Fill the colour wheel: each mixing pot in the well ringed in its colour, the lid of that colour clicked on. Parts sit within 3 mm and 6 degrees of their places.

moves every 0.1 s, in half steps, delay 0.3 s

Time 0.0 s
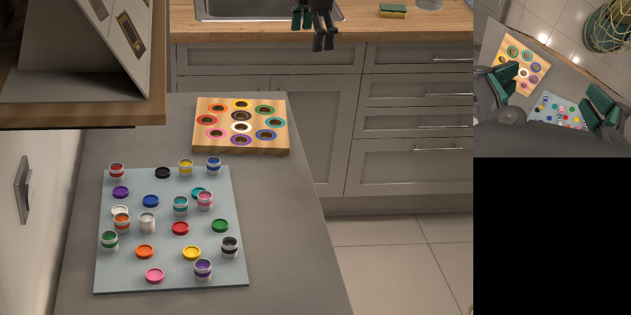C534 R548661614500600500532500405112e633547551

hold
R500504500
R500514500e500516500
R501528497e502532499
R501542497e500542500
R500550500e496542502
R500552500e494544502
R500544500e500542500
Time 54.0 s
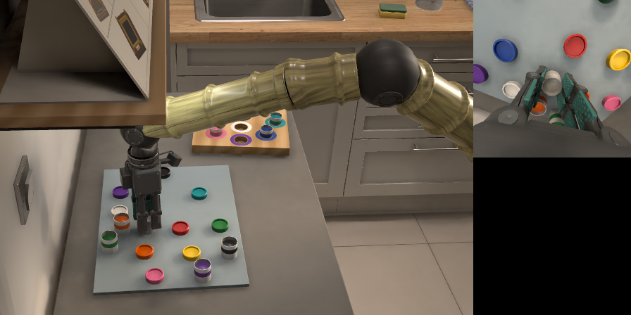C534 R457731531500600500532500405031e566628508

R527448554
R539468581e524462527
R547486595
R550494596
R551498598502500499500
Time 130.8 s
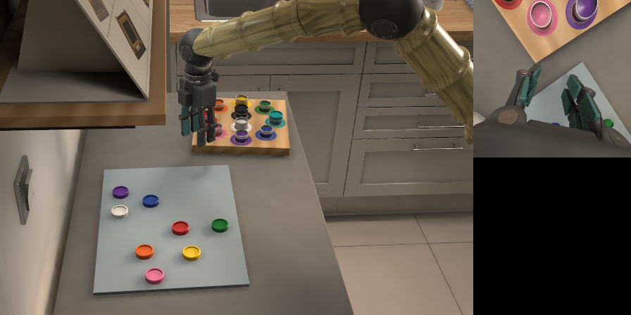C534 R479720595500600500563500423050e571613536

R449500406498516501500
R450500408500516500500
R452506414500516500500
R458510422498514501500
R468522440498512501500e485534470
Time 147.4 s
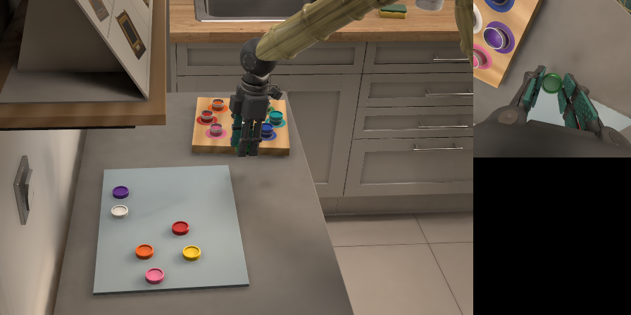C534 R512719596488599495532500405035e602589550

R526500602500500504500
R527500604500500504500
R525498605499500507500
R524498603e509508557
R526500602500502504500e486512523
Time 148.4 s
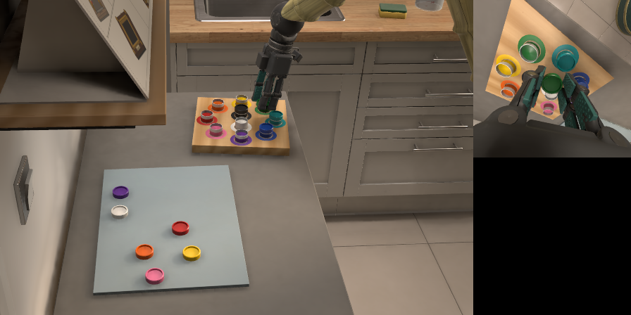C534 R525719648479597492532499405035e604591582

R507508527
R506508513
R502506504
hold
hold
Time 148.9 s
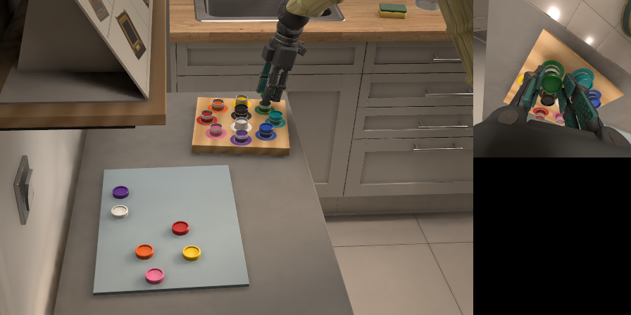C534 R528721659477597492532500405035e602594588

R502498499
hold
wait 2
R499512498
R497522499
R495520498
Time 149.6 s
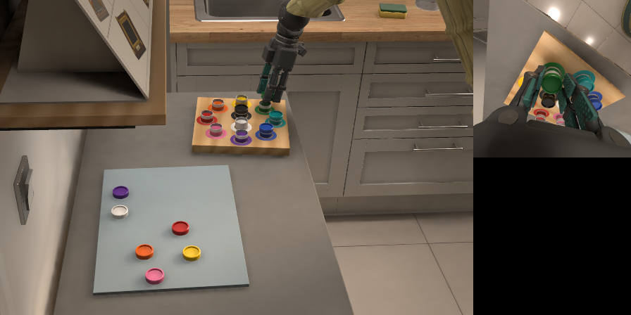C534 R528722659477597492532500405035e602594588

R492508497502500499500
R491500495506500489500
R493500494509500476500
R491504495511500469500
R495508498509500470500e420540434
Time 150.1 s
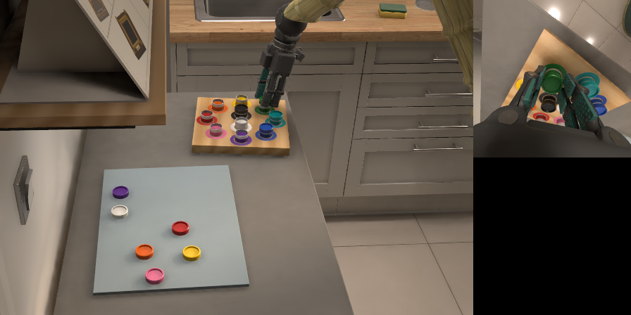C534 R527725659483598495532501405035e597596587

R500512500506500482500
R503516501
R505520502
R505526502
R504526500
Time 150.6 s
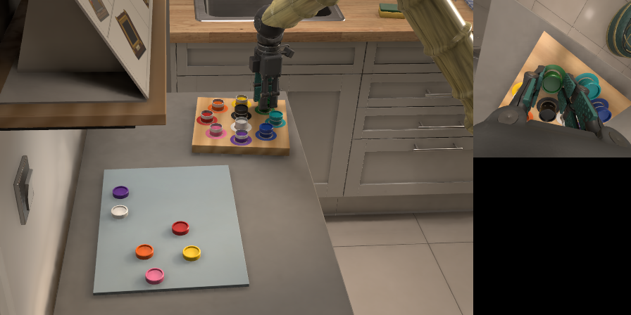C534 R526727658499600500532501405035e582603575

hold
hold
hold
R503510501
R503502503499500498515
R503500503
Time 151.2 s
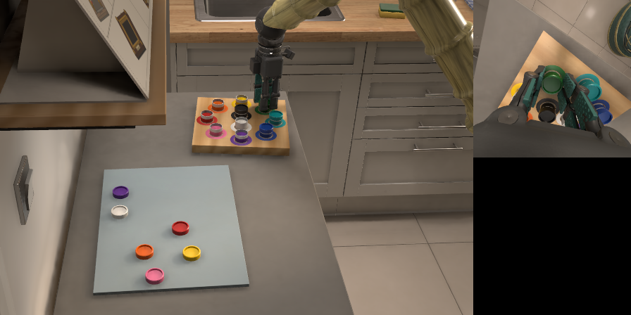C534 R526728658499600500532501405035e582603576

hold
R501496497
hold
R502492499
R499486498
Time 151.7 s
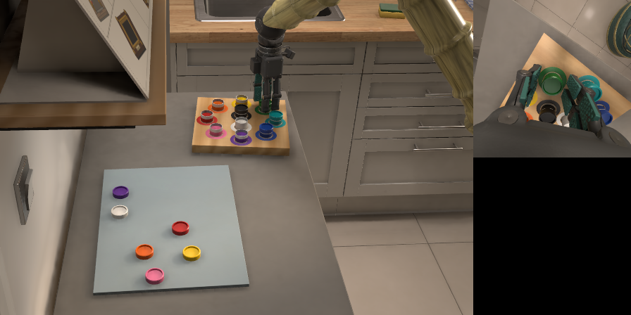C534 R526728659500600500532500405050e583603576

R492474491
R482464479
R466468460e491500458
R449476441
R434488428
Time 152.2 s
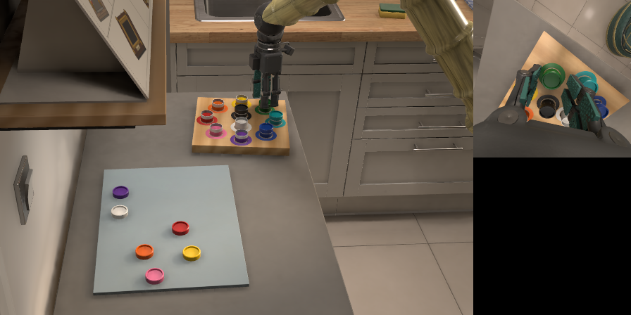C534 R524723657500600500532500405050e584602573

R430494423
R432500422500500500500e473520446
R431500421e473522446
R429500421e475522452
R430498423e477522456
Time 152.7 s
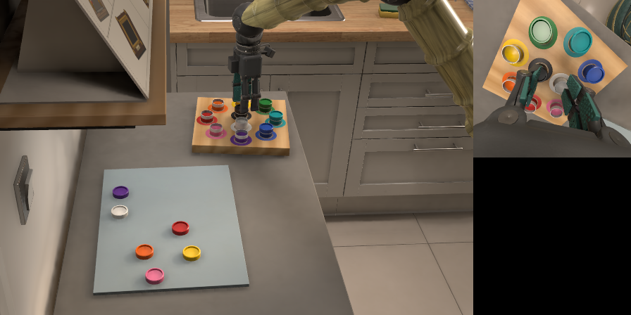C534 R507720638500600500532500405050e578605559

R430498423e477522457
R429500421e476524460
R429500421e476526460
R429500421e477530462
R429498421e476530465
